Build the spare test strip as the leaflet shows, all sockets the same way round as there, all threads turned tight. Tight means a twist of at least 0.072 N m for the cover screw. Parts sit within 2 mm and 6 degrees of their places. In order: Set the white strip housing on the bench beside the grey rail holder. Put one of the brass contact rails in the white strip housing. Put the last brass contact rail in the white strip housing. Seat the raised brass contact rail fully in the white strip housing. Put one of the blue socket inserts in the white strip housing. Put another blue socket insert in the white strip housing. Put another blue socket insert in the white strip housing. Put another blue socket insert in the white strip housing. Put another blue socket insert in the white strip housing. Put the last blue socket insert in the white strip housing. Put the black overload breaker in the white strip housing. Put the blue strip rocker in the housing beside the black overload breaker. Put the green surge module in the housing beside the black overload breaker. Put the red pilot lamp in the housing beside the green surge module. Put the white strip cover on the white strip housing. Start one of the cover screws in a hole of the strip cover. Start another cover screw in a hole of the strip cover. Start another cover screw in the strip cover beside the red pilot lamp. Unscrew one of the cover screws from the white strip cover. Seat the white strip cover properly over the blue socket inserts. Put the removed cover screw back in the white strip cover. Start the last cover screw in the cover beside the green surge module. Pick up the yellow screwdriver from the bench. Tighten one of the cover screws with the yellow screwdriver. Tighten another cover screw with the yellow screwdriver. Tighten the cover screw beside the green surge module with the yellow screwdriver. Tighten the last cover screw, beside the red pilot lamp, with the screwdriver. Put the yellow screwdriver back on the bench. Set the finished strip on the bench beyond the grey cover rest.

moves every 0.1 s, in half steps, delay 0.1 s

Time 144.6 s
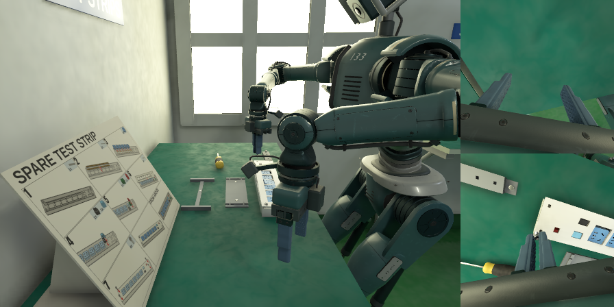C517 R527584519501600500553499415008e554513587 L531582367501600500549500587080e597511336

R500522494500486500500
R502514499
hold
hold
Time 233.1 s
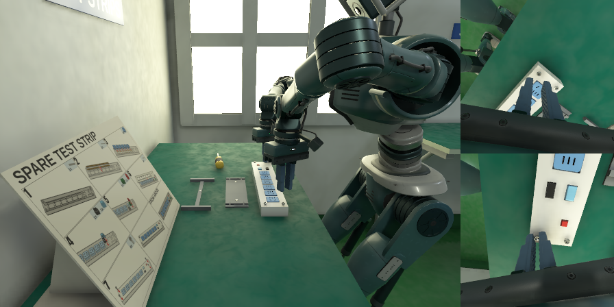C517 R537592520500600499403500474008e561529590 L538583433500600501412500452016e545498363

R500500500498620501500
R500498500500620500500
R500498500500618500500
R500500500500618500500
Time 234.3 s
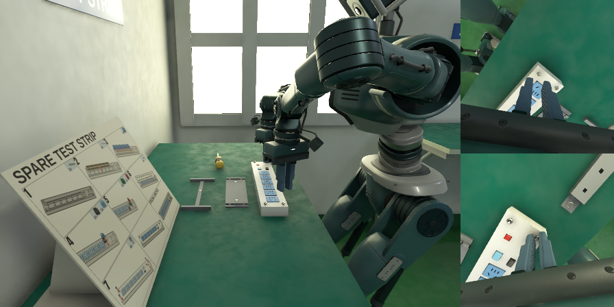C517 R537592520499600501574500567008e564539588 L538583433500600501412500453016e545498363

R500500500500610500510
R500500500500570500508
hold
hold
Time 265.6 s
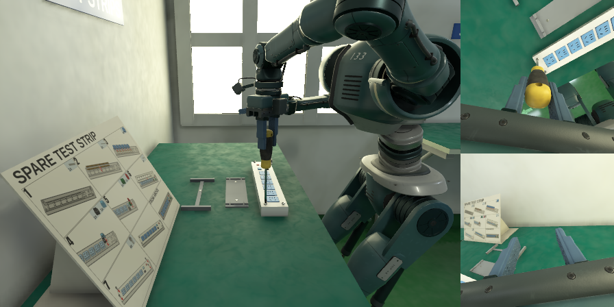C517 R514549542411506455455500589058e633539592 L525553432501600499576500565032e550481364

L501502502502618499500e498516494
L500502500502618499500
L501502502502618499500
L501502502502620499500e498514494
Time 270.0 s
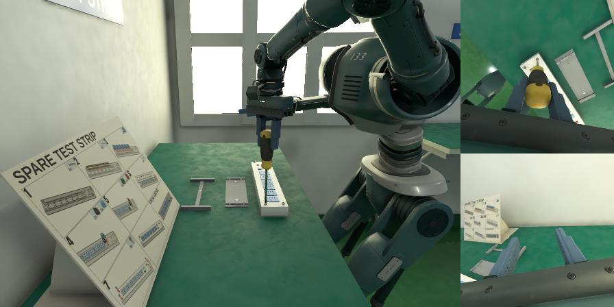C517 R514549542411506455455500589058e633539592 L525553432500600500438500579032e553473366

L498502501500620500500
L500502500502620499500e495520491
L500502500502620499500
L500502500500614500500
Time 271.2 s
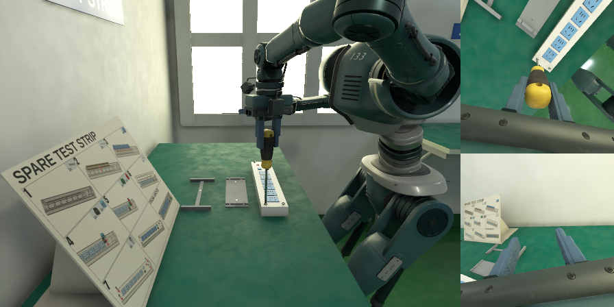C517 R514549542411506455455500589058e633540592 L525553432500600499593500537032e550481364

L501502502502616499500
L501502502502618499500e498514494
L501502502502620499500
L501502502502618499500
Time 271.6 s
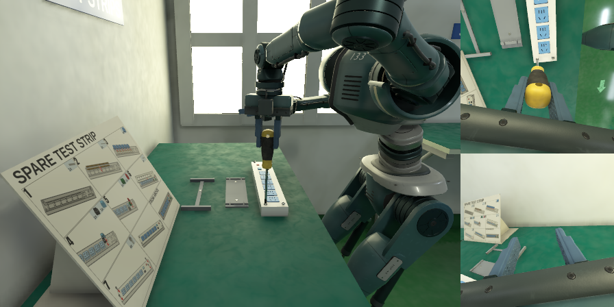C517 R514549542411506455455500589058e633539592 L525553432500600499591500459032e550484363

L501502502502618499500e499514496
L503502500502618499500
L502502499502618499500e500512494
L502502499502618499500
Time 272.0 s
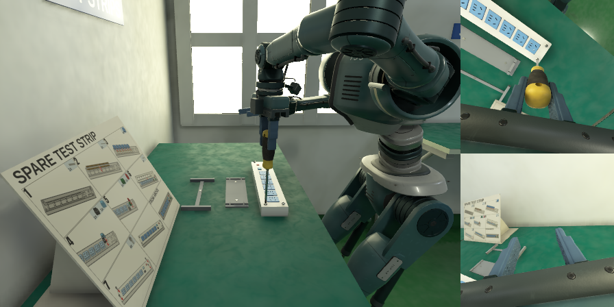C517 R514549542411506455455500589058e633540592 L525553432499600499526499403032e549487362

L500502500500620497500
L500502500499608498500e497510500
L500496500500550500500
L503490500500486500500
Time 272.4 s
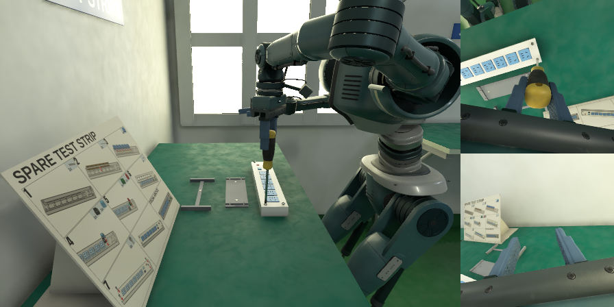C517 R514549542411506455455500589058e633540592 L525553432499600500444500417032e549490361

L501490502500434500500
L498496501500404500500e501486504
L498500501500392500500
L500500500500390500500
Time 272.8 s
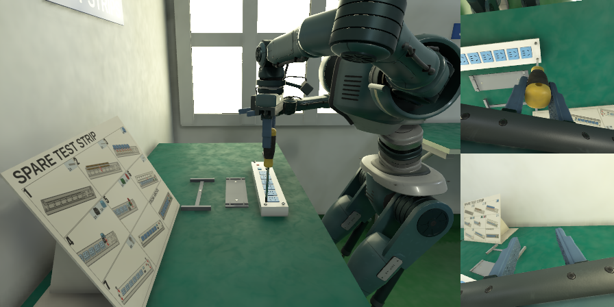C517 R514549542411506455455500589058e633539592 L525552432499600500479500402032e549488361

L500498500500390500500e503486503
L498498501501388502500
L498500501501388502500e504484505
L500500500500388500500
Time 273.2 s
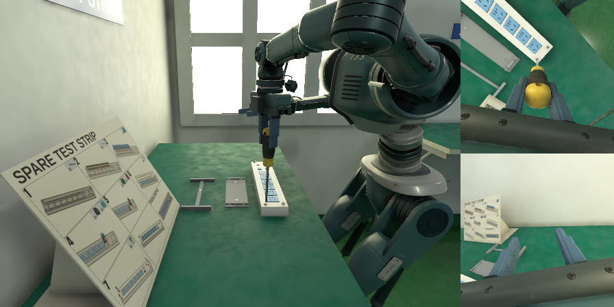C517 R514549542411506455455500589058e633539592 L525552432500600500557500418032e550485362

L497498500500388500500
L499500498500390500500e504484505
L500500500500390500500
L500500500500390500500
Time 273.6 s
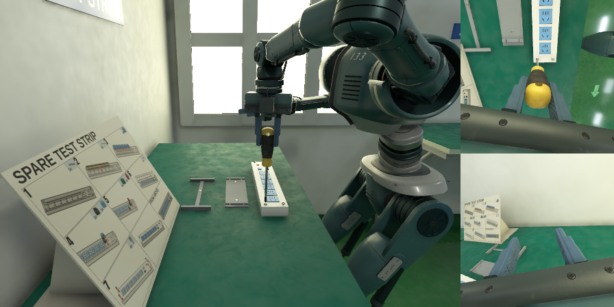C517 R514549542411506455455500589058e633539592 L525552432500600499599500487032e550482363

L500500500500390500500e505484503
L499500498500392500500
L500504500500412500500
L500510500500436500500
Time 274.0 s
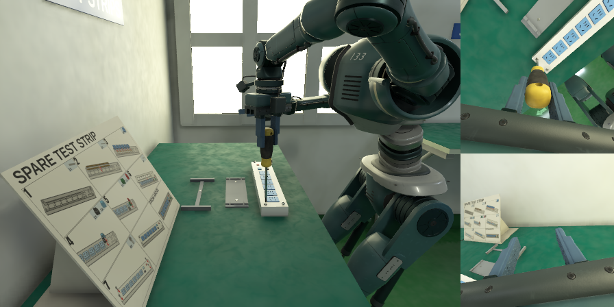C517 R514549542411506455455500589058e633540592 L525552432501600500577500564032e551479364

L500510500500466500500
hold
hold
L500502500501546502500e502502496
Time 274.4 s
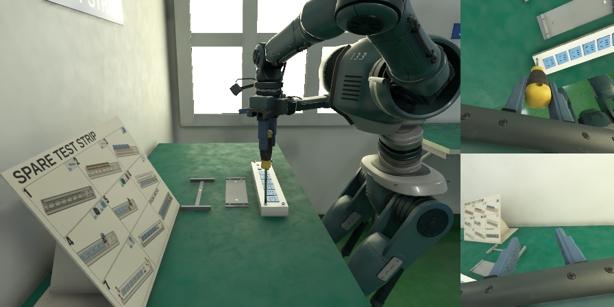C517 R514549542411506455455500589058e633539592 L525553432501600499554500584032e551478364

L501502502501592502500
L501502502500610500500
L500502500502612499500e496516495
L500502500502612499500
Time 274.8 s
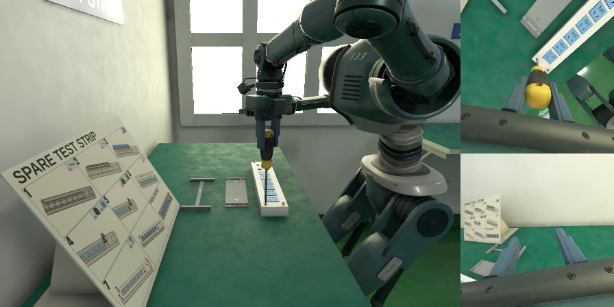C517 R514549542411506455455500589058e633540592 L525553432500600499589501545032e550480364

L501502502502610499500
L501502502502610499500e498516494
L501502502502610499500
L503502500502610499500
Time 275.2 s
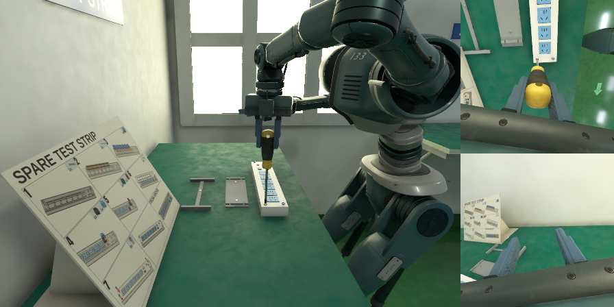C517 R514549542411506455455500589058e633540592 L525553432500600499593500464032e550483363

L502502499502610499500e500512494
L502502499502610499500
L502502499502610499500
L500502500500612500500e499512496
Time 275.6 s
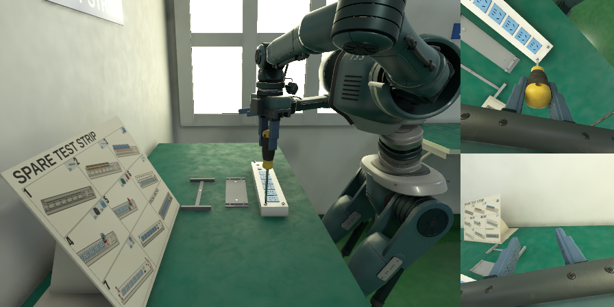C517 R514549542411506455455500589058e633540592 L525554432499600500537500407032e550486362

L500502500499612498500
L500502500499610498500
L502502499500600500500e500510497
L502500499500560500500
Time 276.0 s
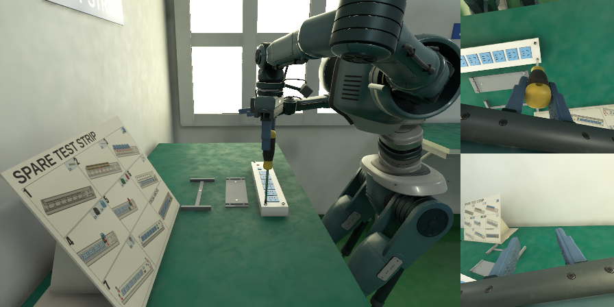C517 R514549542411506455455500589058e633539592 L525554432499600500457500410032e549489361

L500500500500464500500
hold
hold
hold
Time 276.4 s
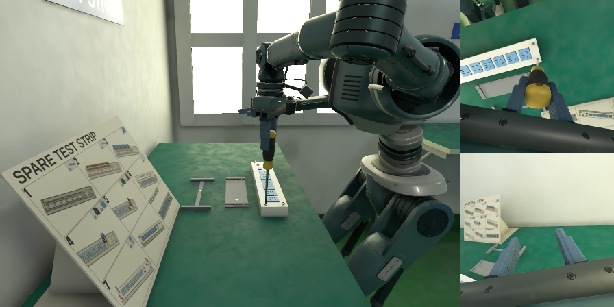C517 R514549542411506455455500589058e633539592 L525554432499600500455500411032e549489361

hold
L500500500500508500500
L500500500500518500500
L500496500500514500500
L500490500500506500500
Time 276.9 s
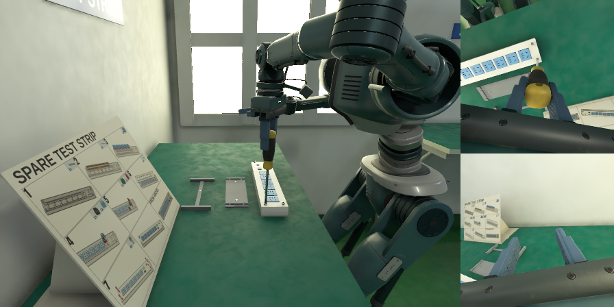C517 R514549542411506455455500589058e633539592 L525554432499600500449500414032e549489361

L500486500
L500488500
hold
hold
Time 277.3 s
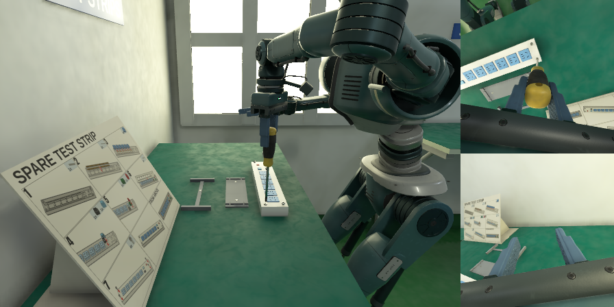C517 R514549542411506455455500589058e633539592 L525551432499600500447500415032e550489361

hold
L500490500500496500500
L500482500500488500500
L503484500500470500500
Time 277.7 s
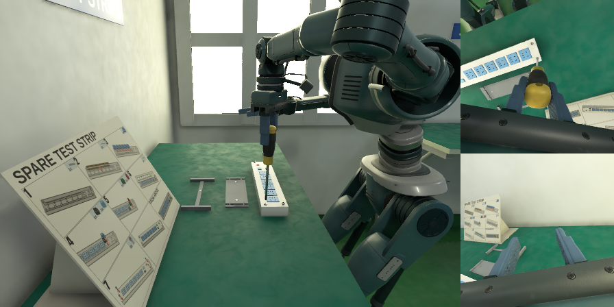C517 R514549542411506455455500589058e633539592 L525550432499600500449500414032e550488361

L504490499500450500500
L506494500500430500500e504486502
L507498499500416500500
L508498501500404500500
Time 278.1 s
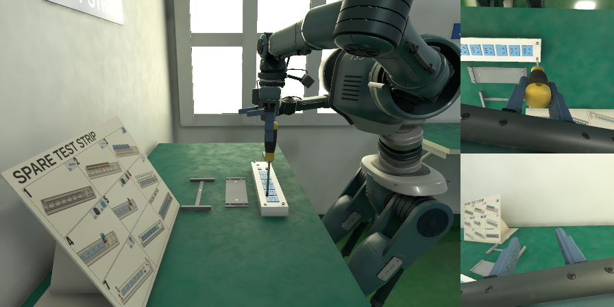C517 R514549542411506455455500589058e633539592 L526548432499600500489500401032e551486361

L510500499500396500500e505482503
L510500499500390500500e507478505
L508500501500390500500e507482502
L508500501500392500500
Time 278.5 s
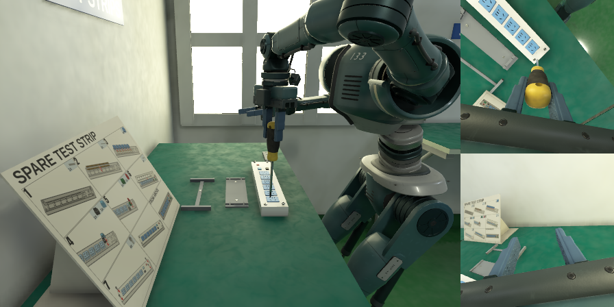C517 R514549542411506455455500589058e633539592 L528548432500600499562500422032e552483361

L510500499500392500500
L510498499501390502500e510482499
L510500499500390500500e510478502
L510500502500390500500e507480505
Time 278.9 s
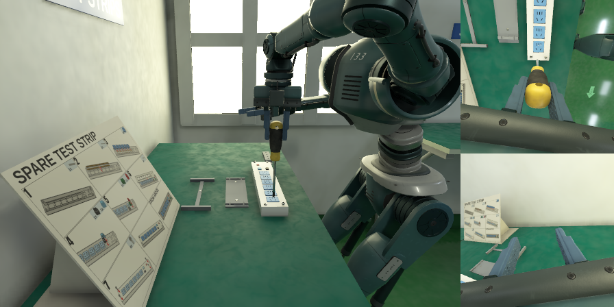C517 R514549542411506455455500589058e633539592 L530548432500600499600500492032e553480362

L510500502500390500500e508482504
L508498501500390500500e510480502
L508498501500392500500
L508500501500390500500
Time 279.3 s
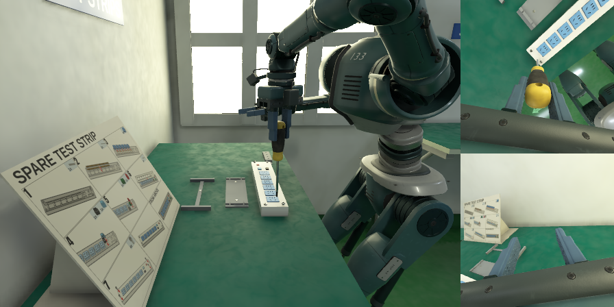C517 R514549542411506455455500589058e633540592 L532548432501600500574499567032e555475363

L510500499498390501500e512476505
L510500499498392501500e514472507
L508500501500392500500e512474508
L508500501500390500500
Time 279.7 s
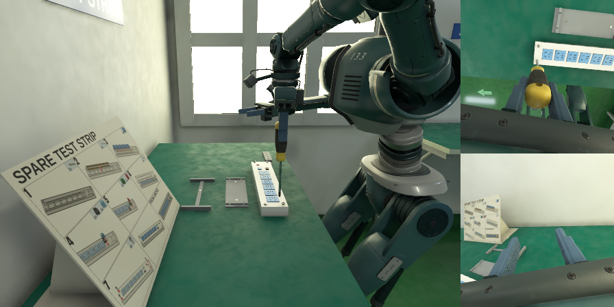C517 R514549542411506455455500589058e633540592 L534548432501600500502500600032e557471364

L508500501500392500500
L508498501501402502500
L507498499501412502500
L507500499500428500500e503498500
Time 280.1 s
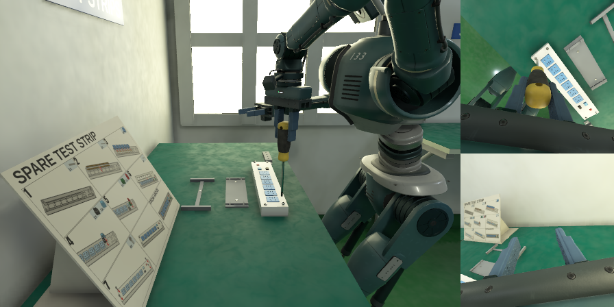C517 R514549542411506455455500589058e633540592 L536548432500600501432499573032e560466365

L504502499499446498500
L502508499500466500500
L500510500500482500500
L501508502500492500500
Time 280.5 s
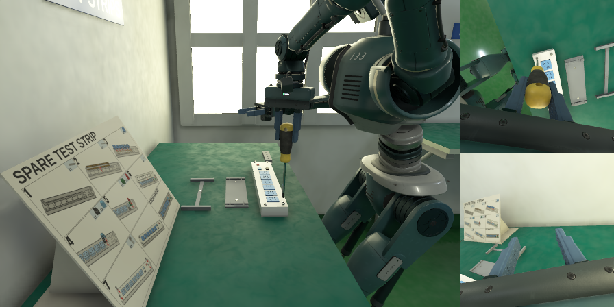C517 R514549542411506455455500589058e633540592 L537549432500600500411499545032e560465366

hold
L500500500
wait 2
L500504500
L502508499
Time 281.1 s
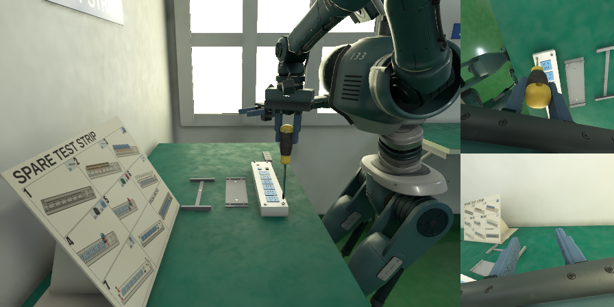C517 R514549542411506455455500589058e633539592 L537550432500600500410500543032e560465366

L502514499
L500516500
L500510500
L500504500
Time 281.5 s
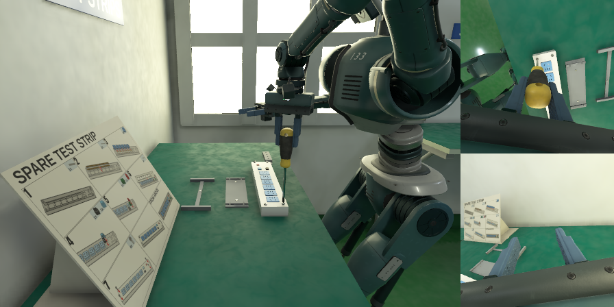C517 R514549542411506455455500589058e633539592 L537552432500600501410500543032e559466366

hold
hold
L499504498500546500500
L499504498500592500500
L497504500500612500500
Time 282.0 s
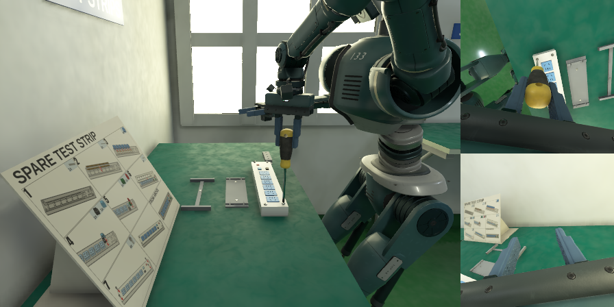C517 R514549542411506455455500589058e633540592 L537553432500600500416500554032e558467366

L497504500500614500500e491522492
L497504500501614502500
L498504501501614502500
L498504501501614502500e492520494
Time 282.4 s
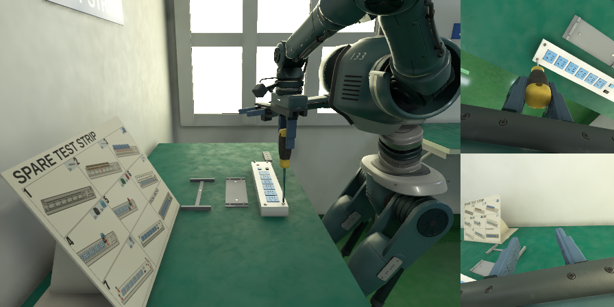C517 R514549542411506455455500589058e633540592 L537553432501600500484500599032e556472363

L498502501500614500500
L498502501500614500500
L498502501503614500500e496518493
L498502501503612500500
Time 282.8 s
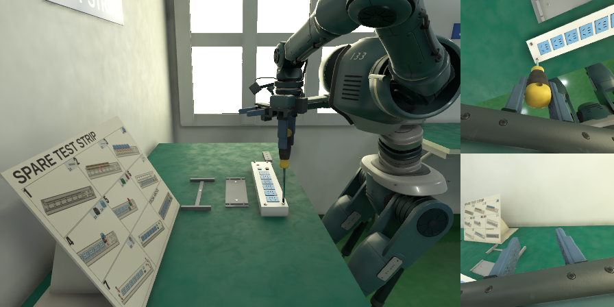C517 R514549542411506455455500589058e633539592 L537553432501600499563500577032e554477362

L498500501501614502500
L500502503500614500500e493516495
L500502500502614499500
L501500502502612499500e498514494
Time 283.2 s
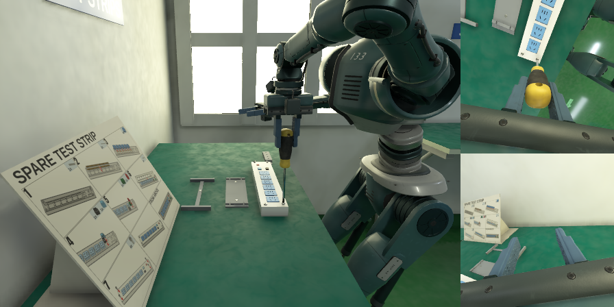C517 R514549542411506455455500589058e633540592 L537553432501600499600499504032e553480361

L501500502502612499500
L501500502500614500500e496512495
L502500499502614499500
L502500499502612499500e499514493
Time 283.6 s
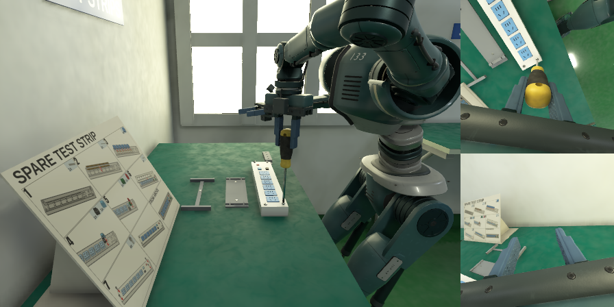C517 R514549542411506455455500589058e633539592 L537553433500600499569499427032e552483361

L502500499500612500500
L503500500500612500500e499510498
L500500500500612500500
L500500500500614500500
